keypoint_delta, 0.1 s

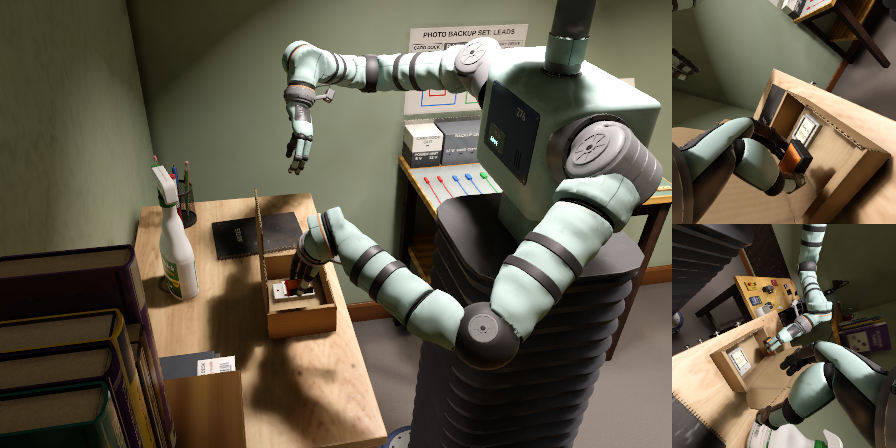R -84 522 1047, -33 94 -6, 25 3 -97, 58, tips 13 4 105, 18 74 106, 3 74 105. L -63 678 841, -31 95 -6, 18 -1 -98, 28, tips 13 -18 104, 18 -59 105, 4 -59 105. Base. Camera 773, 1 54 84, 100 -1 0

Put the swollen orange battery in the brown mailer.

R500500500499500504502500495t500500500i500500500m500500500 L496539510497499516502499488t500488497i500507498m500504499 B500500500
